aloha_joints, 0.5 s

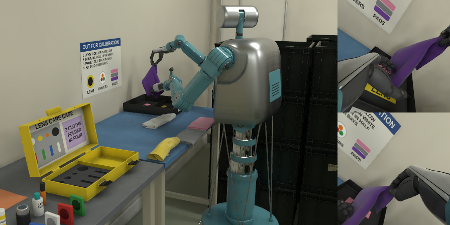R joints 67 11 -34 86 18 -79 27, 672 -101 1112, 34 5 -94, 93 15 34, 0, tips 16 43 122, 19 58 125, 4 55 124. L joints 42 4 -50 86 -5 -49 132, 611 -76 969, 45 -84 -29, -80 -53 29, 76, tips 15 -2 125, 21 -94 125, 4 -93 125. Torso joints 324. Base. Camera -749 1958 1462, 52 -81 -26, -84 -54 1
[0.739, 0.074, -0.869, 1.504, -0.095, -0.853, 2.298, 0.80, 0.015, -0.002, 0.125, 0.021, -0.094, 0.125, 0.004, -0.093, 0.125, 1.178, 0.199, -0.599, 1.500, 0.320, -1.383, 0.469, 0.00, 0.016, 0.043, 0.122, 0.019, 0.058, 0.125, 0.004, 0.055, 0.124, 0.324, 0.000, 0.000, 0.000]

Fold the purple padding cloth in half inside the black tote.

[0.740, 0.060, -0.866, 1.476, -0.105, -0.835, 2.306, 0.78, 0.015, -0.001, 0.125, 0.021, -0.091, 0.125, 0.004, -0.091, 0.125, 1.178, 0.199, -0.599, 1.500, 0.320, -1.383, 0.470, 0.00, 0.019, 0.064, 0.112, 0.020, 0.039, 0.117, 0.005, 0.049, 0.121, 0.324, 0.000, 0.000, 0.000]
